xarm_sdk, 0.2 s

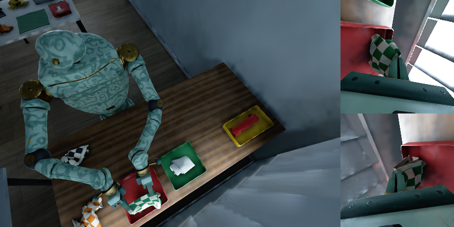R 746 -115 136, 78 14 -61, -61 0 -79, 3. L 746 14 140, 79 -15 -60, 61 1 80, 3. Base. Camera 763 118 1005, -37 21 -91, 50 87 0
right.set_servo_cartesian([746.3, -114.7, 136.1, -127.6, 4.8, -83.7])
right.set_gripper_position(22)
left.set_servo_cartesian([746.5, 13.9, 139.7, 127.0, 5.5, 83.6])
left.set_gripper_position(25)
base.move(0.0, 0.0, 0.0)

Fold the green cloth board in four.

right.set_servo_cartesian([736.6, -115.0, 123.8, -130.8, 5.2, -84.0])
right.set_gripper_position(1)
left.set_servo_cartesian([737.1, 14.5, 126.4, 130.2, 5.8, 83.9])
left.set_gripper_position(0)
base.move(0.1, -0.1, 0.0)
